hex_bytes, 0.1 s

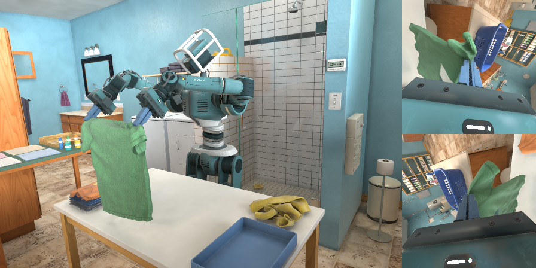R -464 138 1089, -47 64 -61, 39 77 51, 2. L -217 138 891, -47 64 -60, -40 -77 -50, 3. Base. Camera 1382, -1 20 98, 100 5 0

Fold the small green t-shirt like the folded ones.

7FE859842800800800FFF8007AA840800800800FFF800800800
